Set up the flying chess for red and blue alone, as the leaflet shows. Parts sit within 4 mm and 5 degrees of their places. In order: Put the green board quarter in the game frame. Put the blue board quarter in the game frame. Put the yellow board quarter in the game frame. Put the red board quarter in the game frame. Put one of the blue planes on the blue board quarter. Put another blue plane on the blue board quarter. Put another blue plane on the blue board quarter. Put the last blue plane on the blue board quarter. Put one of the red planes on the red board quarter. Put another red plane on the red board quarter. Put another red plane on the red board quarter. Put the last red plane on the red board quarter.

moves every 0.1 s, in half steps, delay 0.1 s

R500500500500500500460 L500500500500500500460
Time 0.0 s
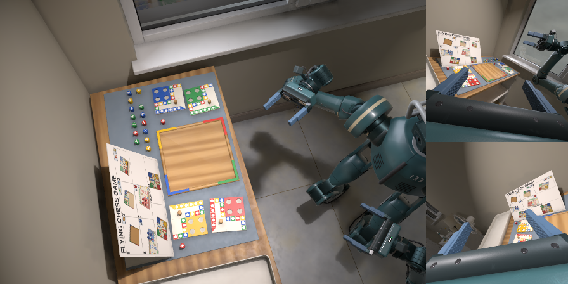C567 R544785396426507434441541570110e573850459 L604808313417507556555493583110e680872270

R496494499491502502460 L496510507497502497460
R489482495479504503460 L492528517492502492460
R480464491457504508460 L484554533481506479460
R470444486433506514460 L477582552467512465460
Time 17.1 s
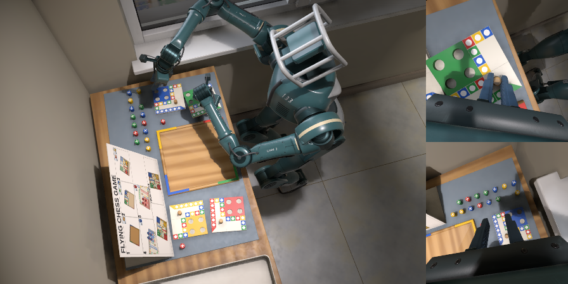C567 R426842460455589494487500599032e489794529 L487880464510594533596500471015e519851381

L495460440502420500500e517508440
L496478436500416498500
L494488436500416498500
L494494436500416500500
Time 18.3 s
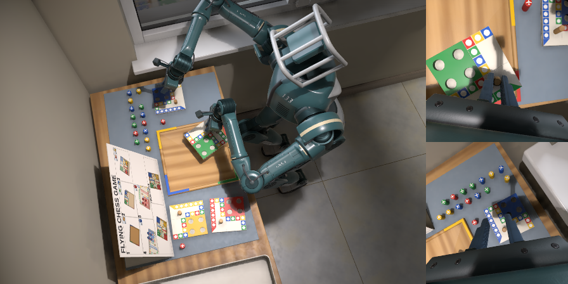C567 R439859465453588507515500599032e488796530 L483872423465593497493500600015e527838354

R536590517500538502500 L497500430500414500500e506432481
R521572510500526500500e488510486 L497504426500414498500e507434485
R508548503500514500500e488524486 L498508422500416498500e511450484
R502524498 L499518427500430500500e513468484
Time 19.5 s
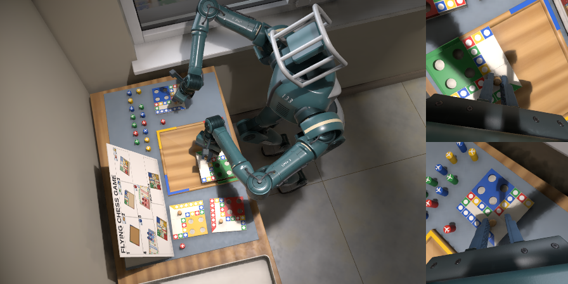C567 R446879468456588519540500592032e484802525 L482882394482593469414500550015e532825346

R497502495 L500506498496500499500
R492504488500498500500 L502514498494500499500
R492512486 L502516498
R494520487498496500500 L502512498
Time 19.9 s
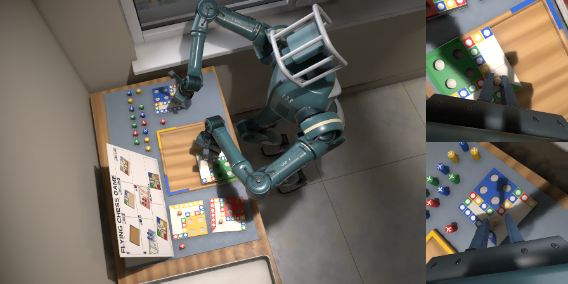C567 R445881466456588519540500592032e483803523 L483884394482593467414502550015e531826346

R498526491 L505508497
R498526498 L507504497
R500518500 L505502497
R500510500 L502502498
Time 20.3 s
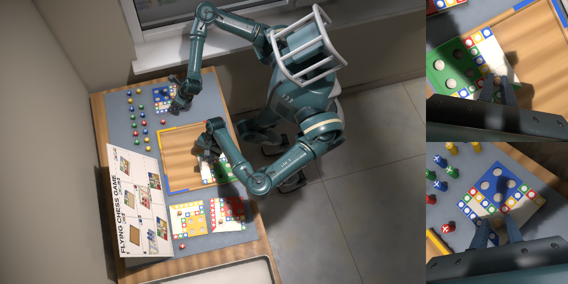C567 R444886465456588518538501592032e482805522 L483885393482593467414501551015e531826346

R500504500 L500504498
R500502500
hold
hold
R500500500500500500468 L500502498498500500517
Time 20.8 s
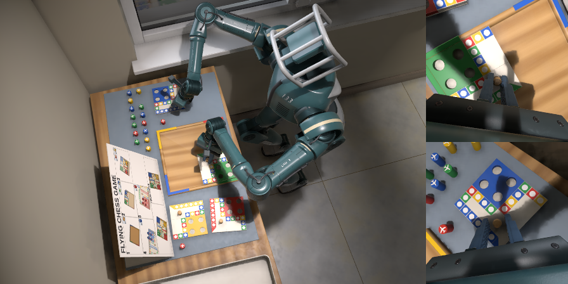C567 R444887465455588518538501592032e482806522 L483886393483593467414502551015e531827346

hold
L500500498500500500500
hold
hold
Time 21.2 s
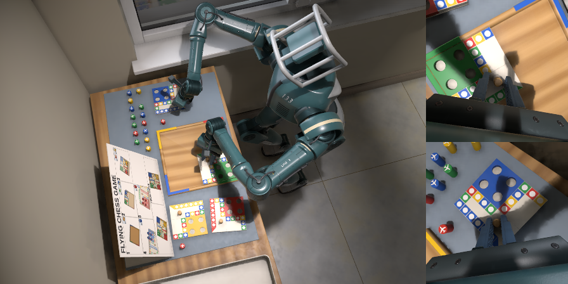C567 R444887465455588518538501592015e482806522 L484886393483593467414502551032e532827346

hold
R500496500 L500498500
R500482500500498500500 L500482500
R501462494500494502500 L495466493500498500500
R506440469500476500500 L481458460500494502500
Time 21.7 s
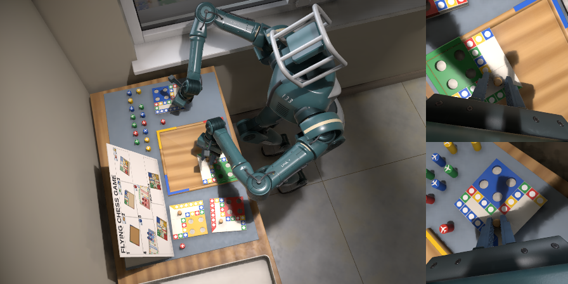C567 R444884464455588517537501593015e483804523 L483883393483593467414502551032e532825345

R513430439500458500500e511464496 L464460422498490502500
R521444410498444500500e506470481 L451474400498486502500
R524468395498434498500e498486469 L445488390497484504500
R523486388498428498500e492500464 L444496386497484504500
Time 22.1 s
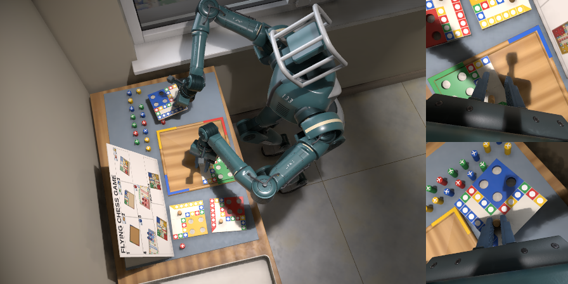C567 R448871449453588500503502600015e484799519 L475876375485592464410502543032e537822340

R525496387496428497500e489508461 L444498386497482504500
R527498389496428497500e488516457 L445500388497482504500
R527498389498426498500e488518453 L447504393495484503500
R527500387498428498500e488524445 L452508406495488503500
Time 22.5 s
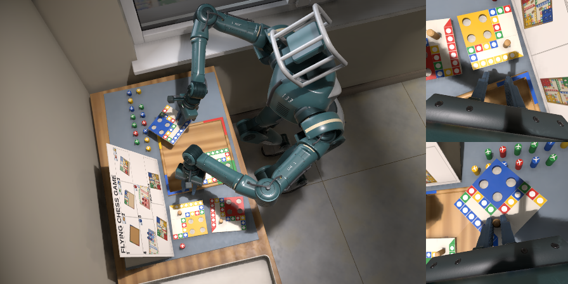C567 R453870428460589477456503590015e482800512 L464876353488592462405501532032e538822339

R527500387499430496500e489530437 L461510424498492502500
R527504387499434496500e491536425 L476514453498496502500
R527512387498442498500 L488518479
R524526405498460500500 L495512493
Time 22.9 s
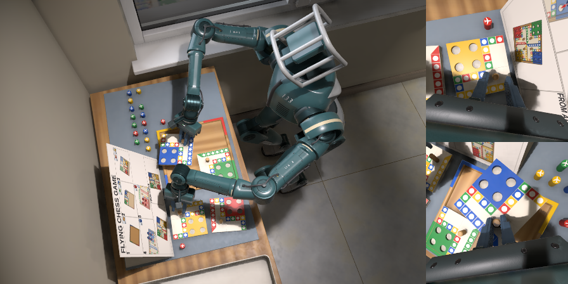C567 R460871399482589459414505550015e480809493 L455879336490591459403501525032e535824342

R517540430500480500500
R509540461500492500500 L500500502
R502530488
R498516502
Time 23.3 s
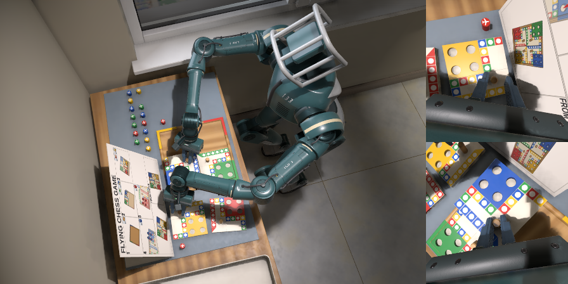C567 R463878387488590457407506537015e480815484 L455880336490591459403500525032e535825342

R500506502
hold
hold
R504502501498498502500 L502508500
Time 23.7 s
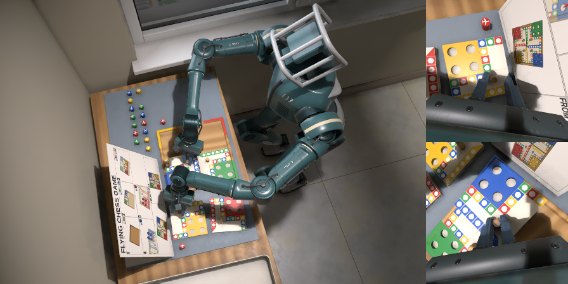C567 R463880387488590457407506537015e480816484 L455880336490591459403500525032e535825342

R506504499496498501500 L504518501500498498500
R504508501 L506526501
R502510500 L504530501500500498500
R500510500 L502524500
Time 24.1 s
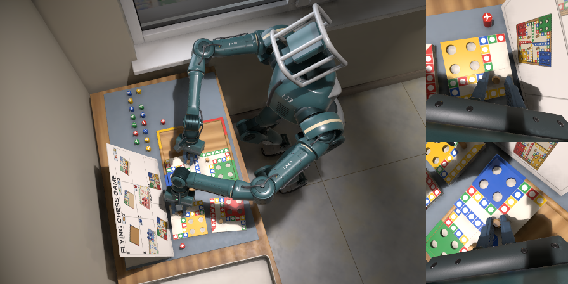C567 R464881387488589455407506536015e480817485 L456884336491591459403501524032e535826342

R498510498 L500516500
R497506495
R497504493
R499504496497500504500
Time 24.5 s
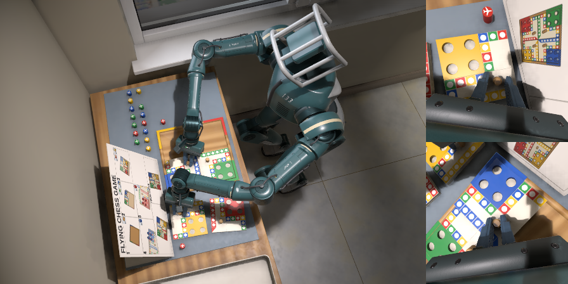C567 R463883386488589455407506536015e480818484 L456887336491591459403502524032e534828342

R498506498497500506500
R500508498497500508500
R500508498499500508500
R500506498499500506500
